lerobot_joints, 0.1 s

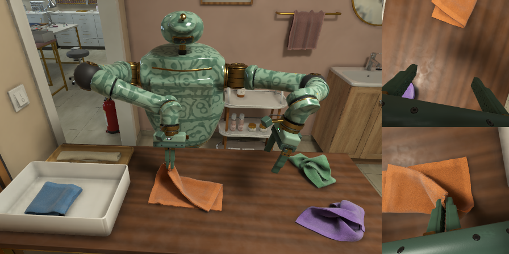R joints 118 14 -112 113 106 -81 123, 450 -19 102, 30 1 -95, 1 -100 -1, 5. L joints 107 64 -88 97 142 -110 -20, 492 326 180, 0 -26 -97, -100 -1 1, 100. Torso joints 296. Base. Camera 1153 99 686, -86 -5 -51, -6 100 0
{"right_j1.pos": 118.4, "right_j2.pos": 13.7, "right_j3.pos": -112.4, "right_j4.pos": 112.7, "right_j5.pos": 106.0, "right_j6.pos": -81.1, "right_j7.pos": 122.9, "right_grip.pos": 4, "left_j1.pos": 106.6, "left_j2.pos": 64.1, "left_j3.pos": -88.0, "left_j4.pos": 96.6, "left_j5.pos": 142.4, "left_j6.pos": -109.8, "left_j7.pos": -20.1, "left_grip.pos": 91, "t1.pos": 295.9, "forward.pos": 0.0, "left.pos": 0.0, "turn_left.pos": 0.0}

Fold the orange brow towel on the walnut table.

{"right_j1.pos": 117.9, "right_j2.pos": 13.6, "right_j3.pos": -112.4, "right_j4.pos": 111.5, "right_j5.pos": 106.3, "right_j6.pos": -81.1, "right_j7.pos": 121.7, "right_grip.pos": 3, "left_j1.pos": 106.6, "left_j2.pos": 64.0, "left_j3.pos": -88.0, "left_j4.pos": 96.6, "left_j5.pos": 142.4, "left_j6.pos": -109.9, "left_j7.pos": -20.1, "left_grip.pos": 91, "t1.pos": 295.9, "forward.pos": 0.0, "left.pos": -0.1, "turn_left.pos": 0.0}
